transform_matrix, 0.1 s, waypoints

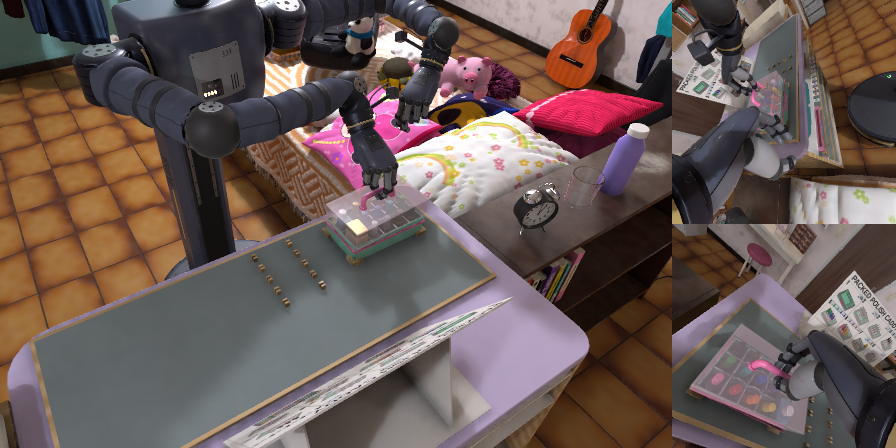R 521 125 139, 3 -1 -100, 99 -16 3, 8, tips 14 34 124, 23 57 125, 6 57 126, -10 43 56, -22 42 51. L 401 350 161, 0 1 -100, -26 97 1, 24, tips 15 -27 124, 24 -66 125, 6 -66 125, -10 -40 66, -21 -39 60. Base. Camera 1075 -532 831, -53 51 -68, 67 74 3
right matrix: 0.157 0.987 0.027 0.521 0.988 -0.157 -0.015 0.125 -0.010 0.029 -1.000 0.139; gripper: 0.008; thumb: 0.014 0.034 0.124; index: 0.023 0.057 0.125; middle: 0.006 0.057 0.126; ring: -0.010 0.043 0.056; little: -0.022 0.042 0.051
left matrix: -0.966 -0.257 0.001 0.401 -0.257 0.966 0.006 0.350 -0.002 0.005 -1.000 0.161; gripper: 0.024; thumb: 0.015 -0.027 0.124; index: 0.024 -0.066 0.125; middle: 0.006 -0.066 0.125; ring: -0.010 -0.040 0.066; little: -0.021 -0.039 0.060
base: 0.000 0.000 0.000

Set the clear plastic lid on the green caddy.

right matrix: 0.183 0.983 0.017 0.520 0.982 -0.182 -0.041 0.125 -0.038 0.024 -0.999 0.134; gripper: 0.000; thumb: 0.015 0.042 0.122; index: 0.022 0.052 0.124; middle: 0.005 0.053 0.123; ring: -0.010 0.042 0.056
left matrix: -0.964 -0.267 0.004 0.401 -0.267 0.964 0.004 0.350 -0.005 0.003 -1.000 0.161; gripper: 0.023; little: -0.022 -0.039 0.058
